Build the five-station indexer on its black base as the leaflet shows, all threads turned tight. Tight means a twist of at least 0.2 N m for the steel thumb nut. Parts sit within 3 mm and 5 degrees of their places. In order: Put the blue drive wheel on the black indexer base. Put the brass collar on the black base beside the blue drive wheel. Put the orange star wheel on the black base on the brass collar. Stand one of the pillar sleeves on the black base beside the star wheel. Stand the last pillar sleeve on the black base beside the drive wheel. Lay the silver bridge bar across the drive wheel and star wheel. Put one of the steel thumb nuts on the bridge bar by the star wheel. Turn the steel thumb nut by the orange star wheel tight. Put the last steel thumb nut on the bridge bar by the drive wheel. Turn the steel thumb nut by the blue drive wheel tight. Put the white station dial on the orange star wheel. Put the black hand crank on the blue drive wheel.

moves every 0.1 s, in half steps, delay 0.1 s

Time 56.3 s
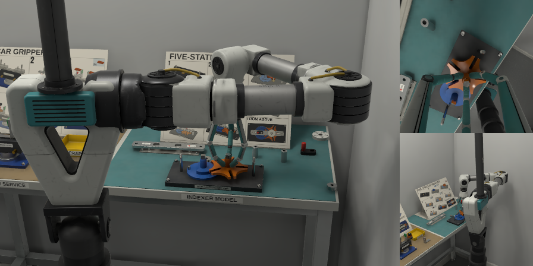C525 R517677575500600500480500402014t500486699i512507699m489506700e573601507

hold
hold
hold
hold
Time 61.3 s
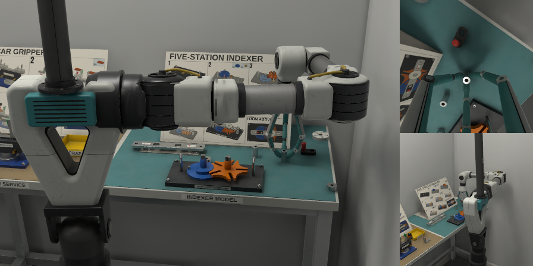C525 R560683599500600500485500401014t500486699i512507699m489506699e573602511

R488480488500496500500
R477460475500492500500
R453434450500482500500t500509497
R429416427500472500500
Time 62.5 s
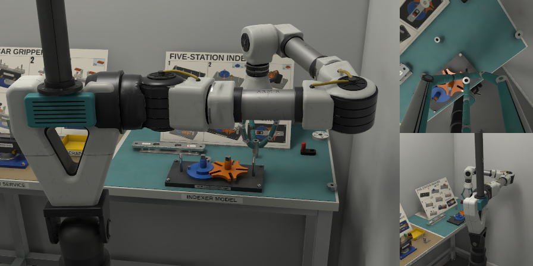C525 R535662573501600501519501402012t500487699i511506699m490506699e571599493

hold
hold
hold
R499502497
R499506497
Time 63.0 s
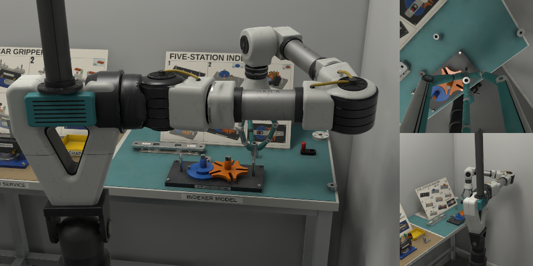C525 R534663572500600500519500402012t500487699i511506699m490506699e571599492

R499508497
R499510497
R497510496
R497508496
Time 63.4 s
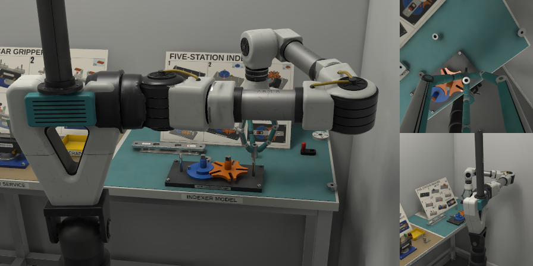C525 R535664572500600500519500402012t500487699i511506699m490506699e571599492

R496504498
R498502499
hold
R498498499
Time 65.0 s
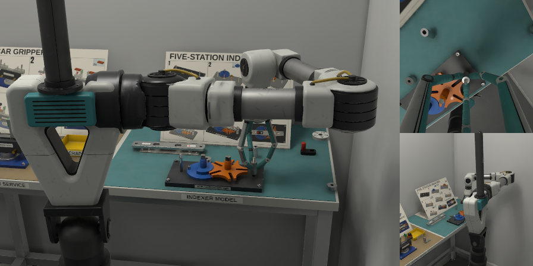C525 R535679572500600500519500402013t500486699i510507699m490506699e571599491

hold
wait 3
Rt500503499i497497499m504497499
Rt500500501i500500501m500500501
Rt500499500i501500500m499500500
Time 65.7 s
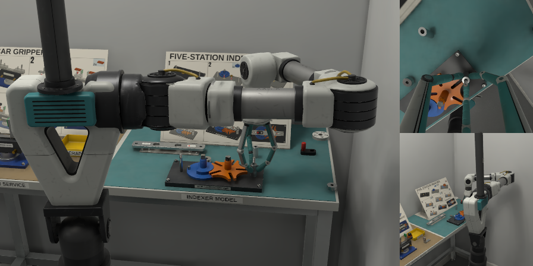C525 R535680572500600500519500402013t500486699i511507699m490506699e571599491

Rt500498500i501501500m499501500
Rt500498499i502501499m498501499
Rt500497500i503501500
Rt500496500i505502500m494503500
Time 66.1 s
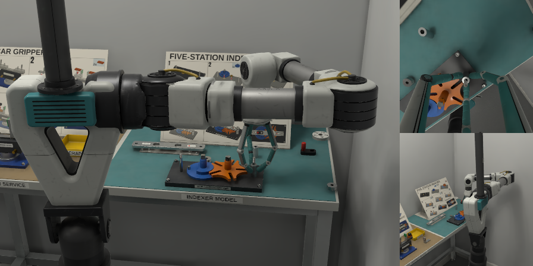C525 R535680572500600500519500402018t500483699i512508699m488507699e571599491

Ri505502500
Ri504502500
Rm498501500
R496486498t500499501
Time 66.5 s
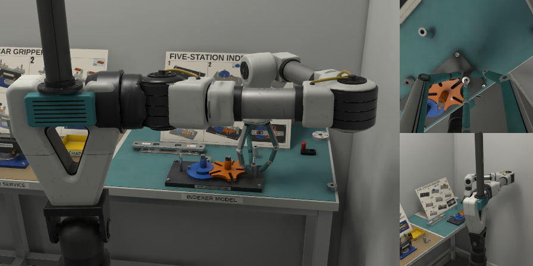C525 R535680572500600500519500402028t500480699i517510699m482510699e571599491

R496466498
R496434498t500497500i502501500m498501500
R497402496t500498500e499508493
R500398509
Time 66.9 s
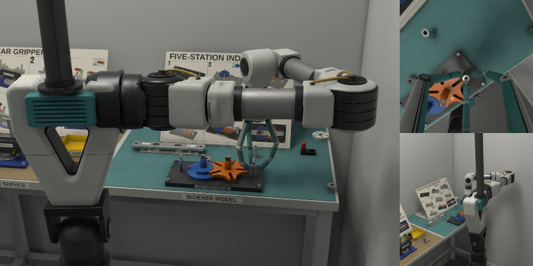C525 R535676572500600500519500402031t500478700i519511699m481511699e571598491

R502416528500506500500
R507456563500514500500
R511498604500522500500
R516530635500528500500
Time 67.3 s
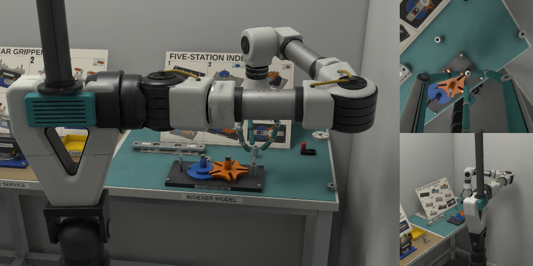C525 R535663576500600501517501401034t500477700i520512699m480511700e572600495

R519554650500532500500
R516562639501530498500
R512560611501526498500
R507548575501518498500
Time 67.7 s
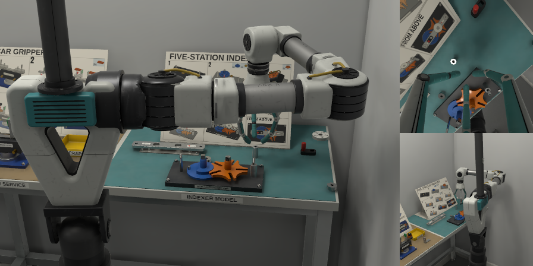C525 R538670599499600499500499400034t500477700i520512699m480511699e572603519

hold
R501512516
hold
hold
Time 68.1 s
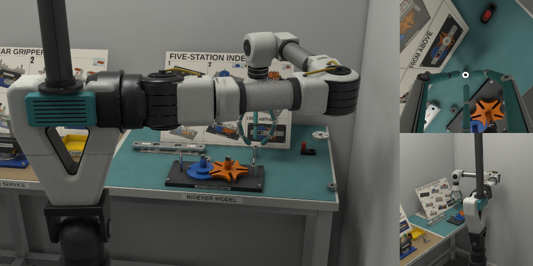C525 R539675607500600499494499400034t500477700i520512699m480511700e572604524

hold
hold
R496508498
R496520498
R496532498
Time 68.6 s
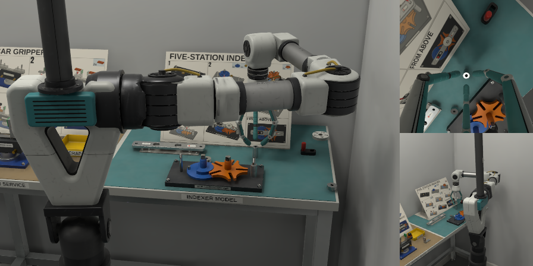C525 R539676607500600500494500400034t500477700i520512699m480511700e572604524

R496538498t500503500i499499501m502499500
R497534496t500505500i497498501m504498500
R497524496t500505500i496498500m504498500
R498512499t500505500i495497500m504498500
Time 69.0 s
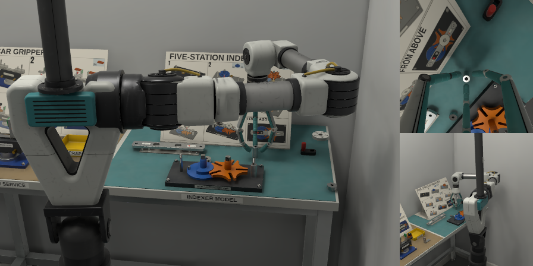C525 R539682607500600500494500400028t500480700i518511700m482510699e572605524

Rt500505500i495497500m504498500
Rt500505500i496497500m504498500
Rt500505500i495497500m504497500
R497498496t500506500i495497500m504497500
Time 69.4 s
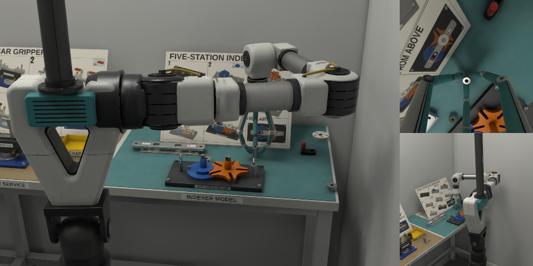C525 R539683607500600500494500400016t500487700i513507700m487507700e572605524

Rt500502499i498499499m501499499
Rt500505498i493496497m507496497
Rt500509496i488493495m512493495
R496494498t500511496i486492494m515492494
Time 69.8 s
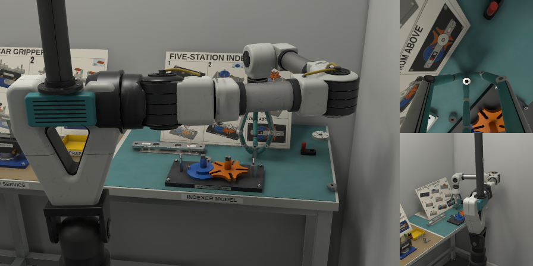C525 R539683607500600500494500400013t500488699i511506700m488507699e572605524

R486482493
R470466485500502500500
R438446472500504500500
R409430457500504500500
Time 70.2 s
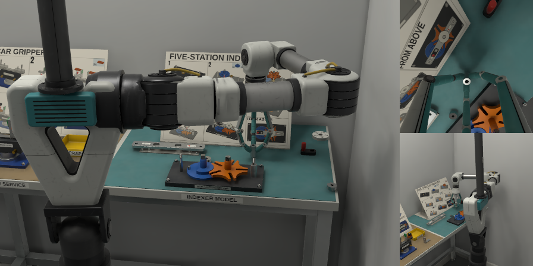C525 R535680605500600500493500400012t500489699i511506699m488507699e572605524

R385422448500506500500
R371420441500506500500
R363426434500506500500
R358430432500508500500e491492549
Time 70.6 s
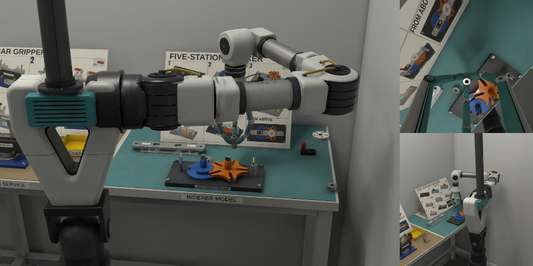C525 R520669598500600500490500400012t500489699i511506699m488507699e572604525

R356438431e482490567
R354448430498508499500i486494495m514491495e480488581
R361468433497506501500
R375488441497506501500
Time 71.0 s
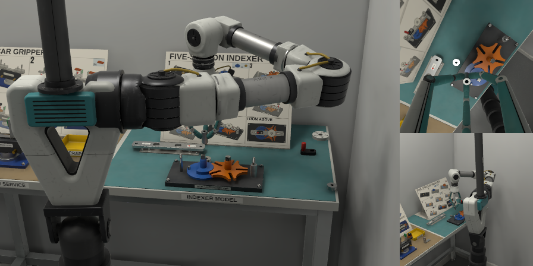C525 R495660586501600501486501401012t500489699i510506699m488507699e568602540

R409510455
R442522469499504502500
R470522483
hold
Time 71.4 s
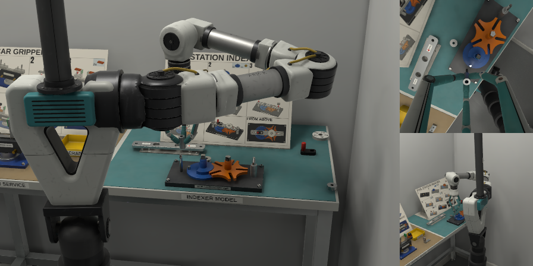C525 R484662581500600500484500401012t500489699i510507699m488507699e564603549

hold
Ri487493495m516492494
hold
hold
